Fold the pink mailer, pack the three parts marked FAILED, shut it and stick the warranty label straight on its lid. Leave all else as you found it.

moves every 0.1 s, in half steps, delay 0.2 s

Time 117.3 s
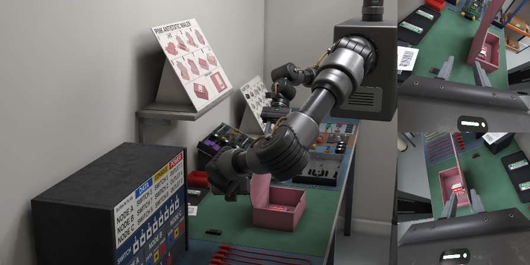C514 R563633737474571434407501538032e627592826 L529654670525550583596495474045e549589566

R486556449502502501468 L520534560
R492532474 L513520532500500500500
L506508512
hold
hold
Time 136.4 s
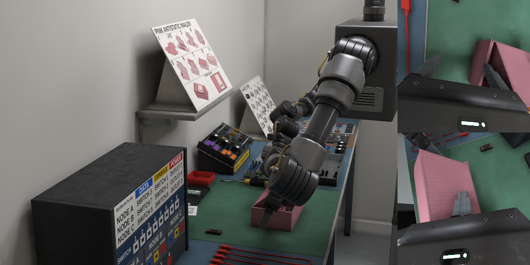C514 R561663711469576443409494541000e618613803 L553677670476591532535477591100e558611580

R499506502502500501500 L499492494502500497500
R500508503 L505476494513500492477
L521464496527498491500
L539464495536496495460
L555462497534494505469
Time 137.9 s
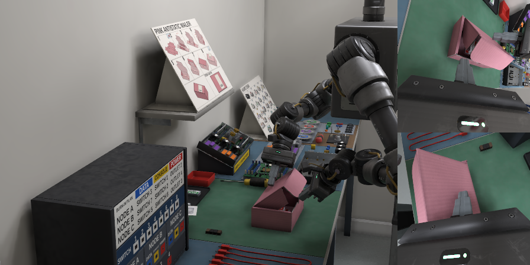C514 R561664711468576444409492541000e619613803 L583660675453569555532456584000e639614577

L504520598e522532610
L489522564500500500500e495528569
L480524533e481522528
L478520509
L478514506
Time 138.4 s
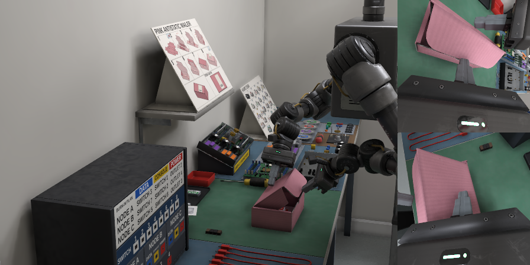C514 R561664711468576443409493541000e619613803 L588664699448567553532458585000e653621606

L478510506
L478506506
L485504504
hold
hold
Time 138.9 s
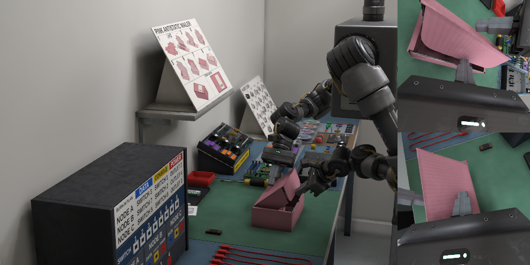C514 R561664711468576443409493541000e619613803 L582667701449568553532458585000e648625607

hold
R502504504500502500500 L500502503
R504506505 L501506506
R506508505502502501500 L501512506
R508510503503502502500 L503516502
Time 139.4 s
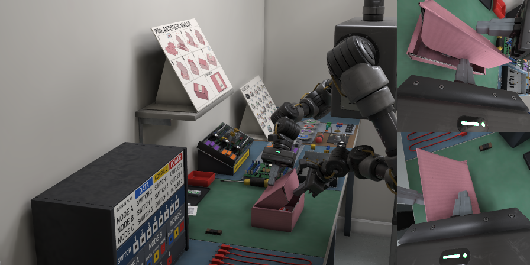C514 R562664712467576443410492542000e619613803 L582668701449568553532458585000e647625608

R509512502502504504500 L504518501
R507512500502504504500 L503514500
R506512499 L503508500
R504512501503502502500 L504504498
R504512501502502504500 L504502498
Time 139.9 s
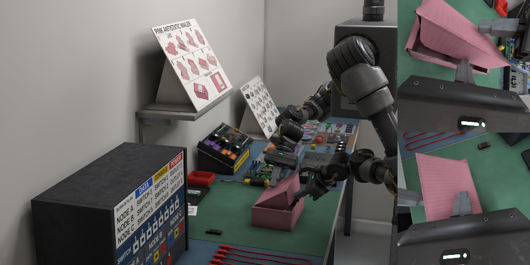C514 R563666712463575445411489545000e623615803 L582671701449567553532458585000e646625607

R504512501 L506498492500500500510
R502508501502502501500 L516484462503500500508
R502508501 L523470427503500500511
R503512500503502502500 L506462402504500498500
R506518499504504505500 L481462396504500498511
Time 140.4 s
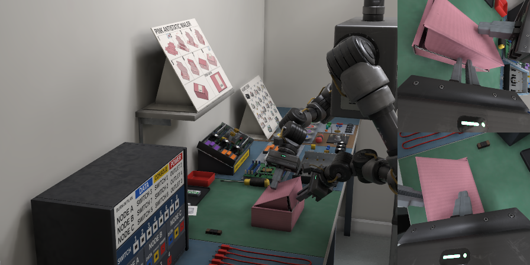C514 R564667711461575447412487546000e626617802 L585670697449567553532457585010e647624604

R504522498502506507500 L462462398506500499500
R503524500502506507500 L452464398506500499505
R502522501504506505500 L436470409e385460380
R502520501 L421480422504502498505e361460395
R503518500502502501500 L404486432504500498500e346454408
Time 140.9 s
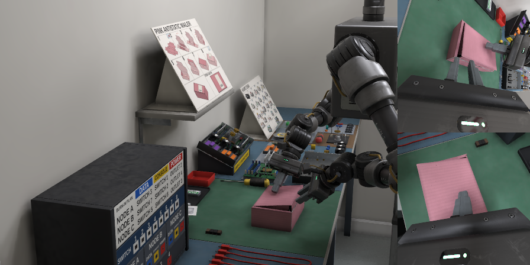C514 R565671711455574450415482549000e631620801 L578660672450566556532454583022e637614575

R504516501 L402490441504500498503e351444425
L417492454e378448445
L440492467503500500500
L469496481
L489498492
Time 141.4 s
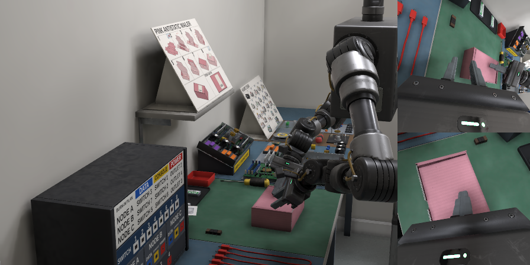C514 R565673711453574451416480550000e634622800 L556657657451565558532451581030e602602555

hold
hold
hold
R511474526503504492500 L471502508521486496500
R517444553505508486500e473456549 L441502518540472490500
R516436585506510485500e471436571 L422502524551464489500
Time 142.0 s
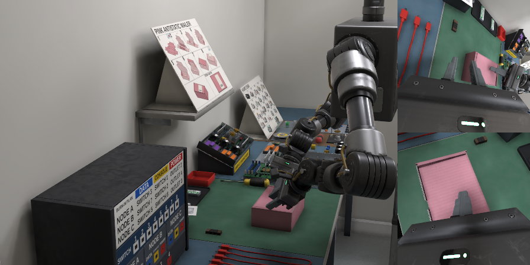C514 R565673711453573451416480551000e634622800 L554657656451564559531450581030e596598552

R519452604506510485500e484428578 L419502524552464487500
R521464614506510485500 L421502521552464487500
R524466611506510485500 L421502521552462487500
R518472592505508486500 L424502520551462489500
R512478570504506491500 L426504522551462489500
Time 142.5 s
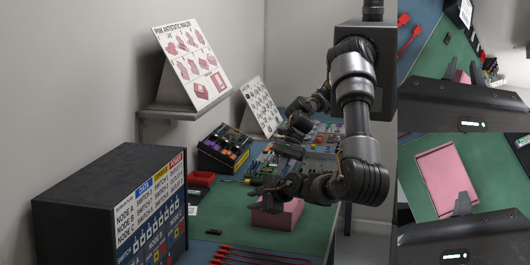C514 R570661730458581458419487556000e632608815 L537658661439545565505420560030e594605558

R507490538502502494500 L448510529551464489500
R504496515 L472516537550464487500
R500500503 L499518537543470490500
L514516531530478493500
L514512518515488496500
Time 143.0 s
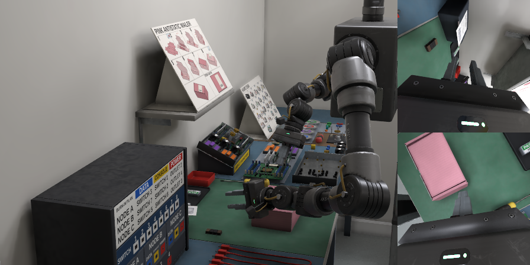C514 R573657745462585462420491559000e634599824 L522660668423525559482403518030e601621574

L507504508507494498500
hold
hold
hold
hold
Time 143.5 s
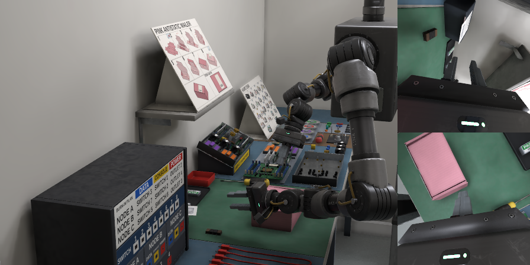C514 R573657745462585462420491559000e634598824 L524662672418520553477403501030e609627583

L476516505500502503500
L451530508501502506500
L434538510500500507500
L436538512498500506500
L436534514498500506500e451516535
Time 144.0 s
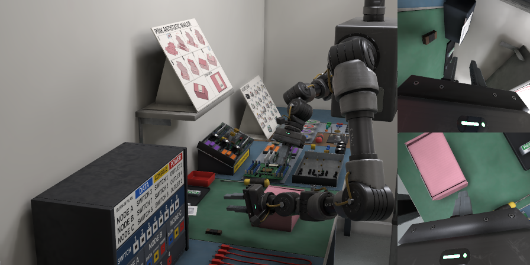C514 R574657745462585462420491559000e634599824 L520664673418518554479402501030e605628585

L434528515501502506496
L434520518501502506500
L433514519499500504494
L444508518499500504500
L458504513
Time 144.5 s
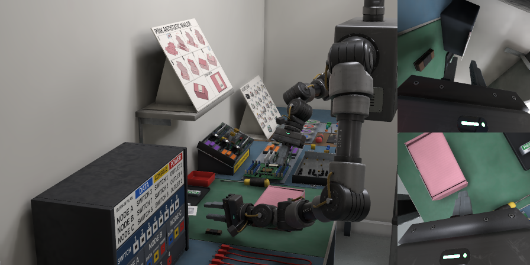C514 R574657745462585462420491559000e634599824 L504672677417514555484401501026e594632595

L478502506
hold
hold
L500500500500500500476
hold
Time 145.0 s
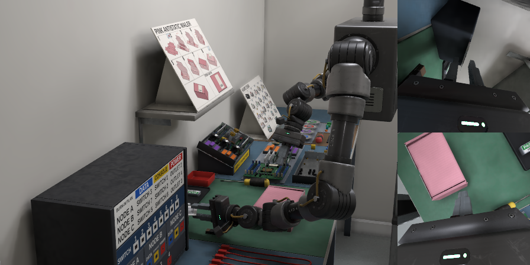C514 R573657745462585462420491559000e634599824 L494673680417512555486401501024e588633600

hold
hold
hold
L503504500
hold
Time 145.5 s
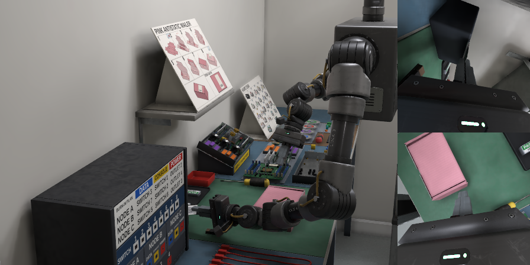C514 R574657745462585462420491559000e634599824 L494673680417511555487401501000e588633600

hold
hold
hold
L521484499
L541464499500500500500
L564452498
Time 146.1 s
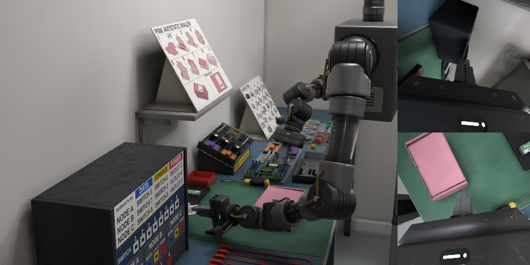C514 R574657745462585462420491559000e634599824 L494673680417511555488401501000e588633601

L566450495499500504500e541490466
L568458496499500504500e540490470
L567466498e544490475
L568474499500500503500e547492481
L570478498
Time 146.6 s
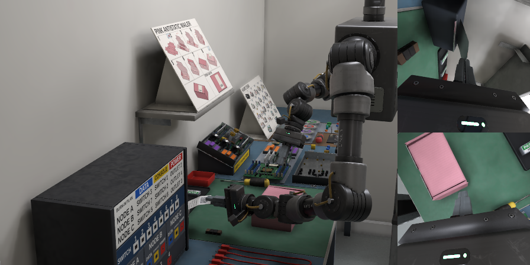C514 R574657745462585462420491559000e634598824 L508663679417510555489401502000e597631592

L575482497
L574484498502500501500
L561488499
L544490498
L523496500
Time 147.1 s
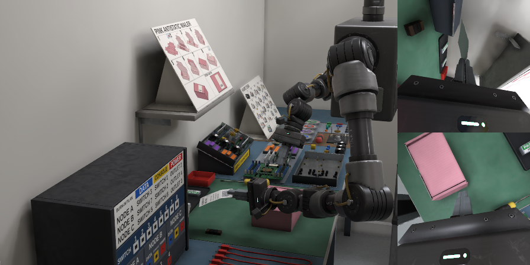C514 R573657745462585462420491559000e634598824 L525658678417510555490401502000e609629588

hold
hold
hold
L542500524500512500500
L585500550501524498500
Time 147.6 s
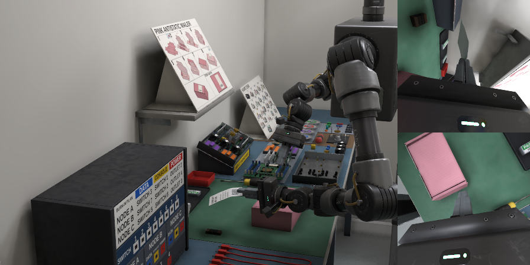C514 R573657745462585462420491559000e634598824 L531656678417509555490401501000e614628587

L614502564500532497500e515490484
L614500564500534497500
L612502567500532497500
L610504571501528498500
L606508575501518498500
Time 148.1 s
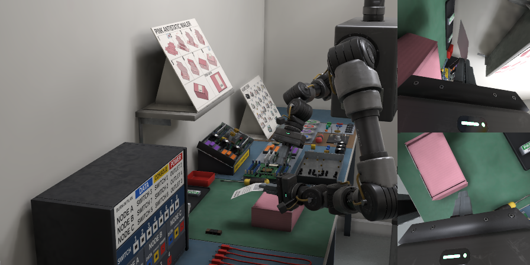C514 R574657745462585462420491559000e634599824 L553657690431510571489401504000e616626584

L600512576500508497500
L582512567
L561508551
L532504527e513504522
Le500502507
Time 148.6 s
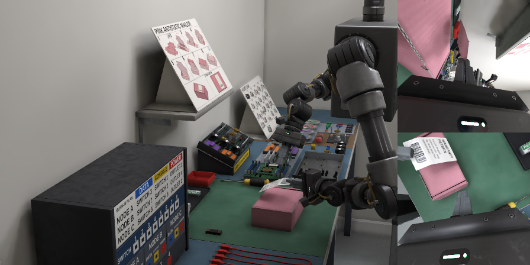C514 R574657745462585462420491559000e634599824 L577659707438511578488401505000e627628593

hold
hold
hold
hold
R485514461 L501522498498500496500
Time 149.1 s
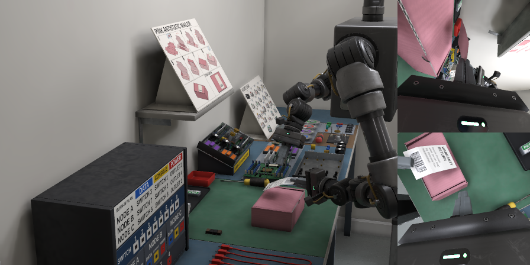C514 R573657745462585462420491559000e634598824 L580659709438512578487401505000e629629596

R469528419 L501544498496502495500
R461536390 L502554497496502495500
R460536394 L502546497498500496500
R464546402e448550416 L504536498
R470556417e468546426 L503522502
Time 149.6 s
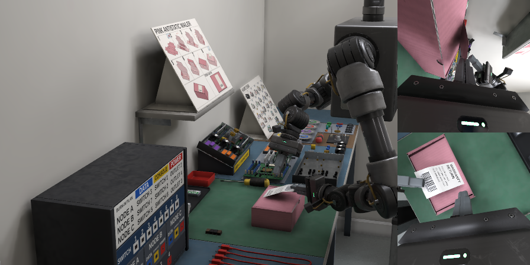C514 R567662730462585462420491559000e625606815 L580667709439515578485401507000e629629597

R483548450 L502510501
R493534480
R498520499
R500514503
R502508501
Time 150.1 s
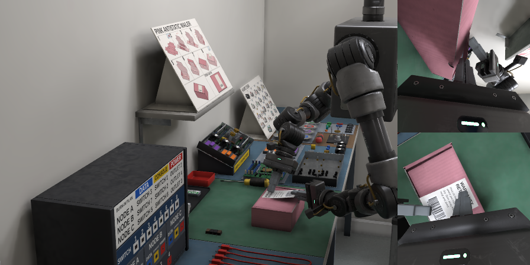C514 R562673716463585462420491559000e618615800 L581671709439515578484402507000e629630599

hold
hold
L500496500501500498510
L502492494501500498515
L511490463
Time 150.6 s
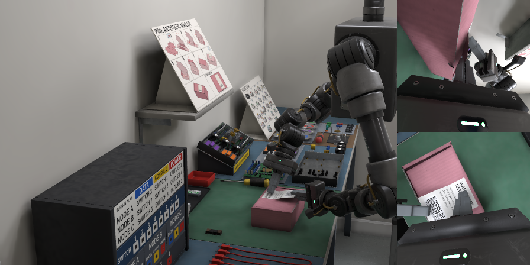C514 R562673716462584462420491559000e619616800 L580671709439515578484402507000e629630599

L518488423500500500519
L510482397
L487474398500500500506
L468470403e466456412
R502504501 L460470407500500500506
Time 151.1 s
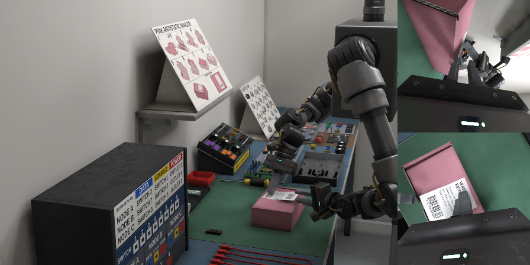C514 R562673716462584462420491559000e619616800 L582668694439516578483402507026e630625588

R506494499 L455468411
R514484495 L452466414500500503505
R534484488 L450462414
R550494483 L452464418500500500503
R544510485 L461470433
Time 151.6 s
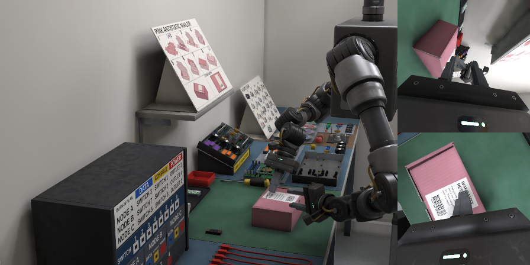C514 R564672715462584462420491559000e619616800 L571660672440516578484402507037e620613568

R524516491 L470478450
R508516499 L483488472
R503514500
hold
R500506500
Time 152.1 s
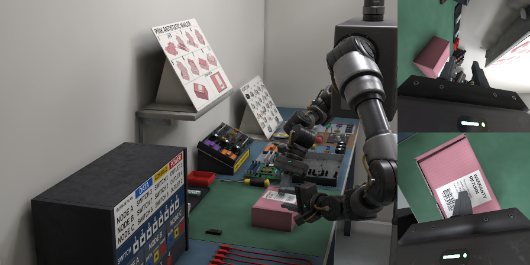C514 R571674712462585462420491559000e624619799 L563654659440516578483402507040e612602556

R504496498
R514486495
R532484487
R549494482
R545508484
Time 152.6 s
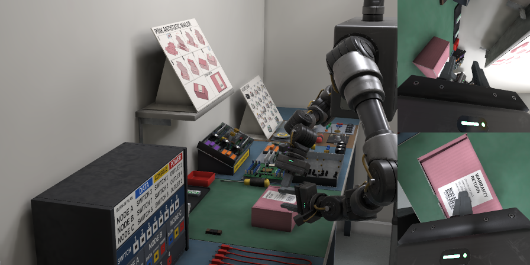C514 R572672712462585462420491559000e624619799 L563654659440516578483402507040e612603556

R526516492
R507516498
R500514500
hold
R500508500
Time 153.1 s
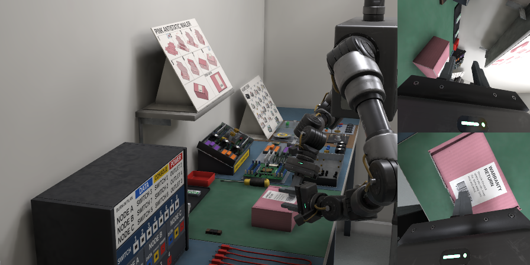C514 R580674709462584462420491559000e631622798 L564654659440516578483402507040e613602556

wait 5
L498500499
hold
hold
hold
R498476516501500498514e477484517
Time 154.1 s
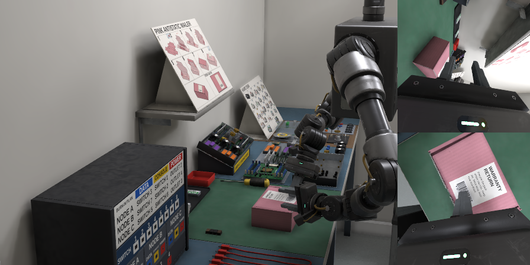C514 R580674709462584462420491559000e631622798 L563654659440516578483402507040e612602556

R497448538501500498527
R491442571
R494460594500500500530
R493472608
R493474608500500500514
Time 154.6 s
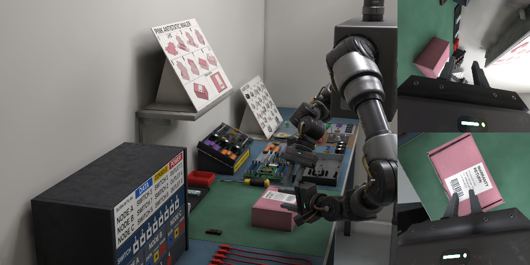C514 R579666718462585462420491560032e627616804 L563654659440516578483402507040e612603556

R492474607
R494476601500498500507 L498500499
R493480585
R496486562500500500500
R499492534
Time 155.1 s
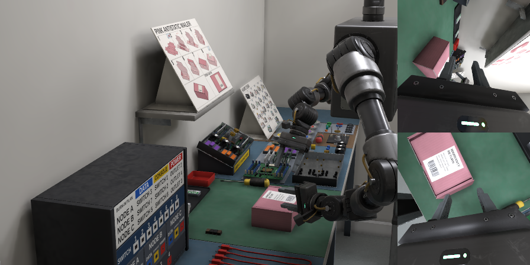C514 R578660744462585462420491559060e637601823 L563654659440516578483402507040e612602556

hold
hold
hold
hold
hold
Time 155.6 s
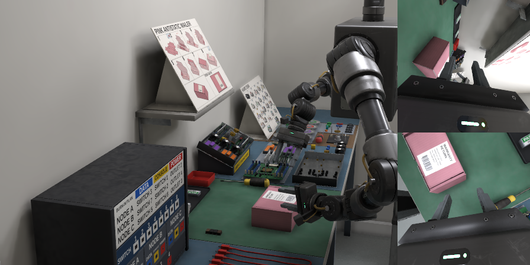C514 R578658750462585462420491559060e641596827 L563654659440516578483402507040e612602556

hold
hold
hold
hold
hold
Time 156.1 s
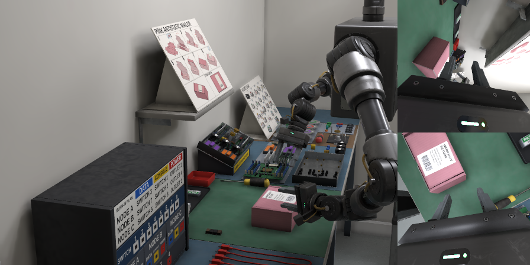C514 R578658750462585462420491559060e641596827 L563654659440516578483402507040e612602556

hold
hold
hold
hold
hold
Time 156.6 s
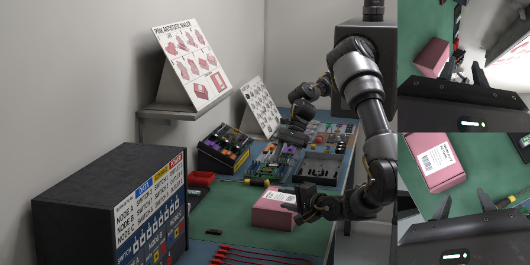C514 R578658750462585462420491559060e641596827 L563654659440516578483402507040e612602556

done
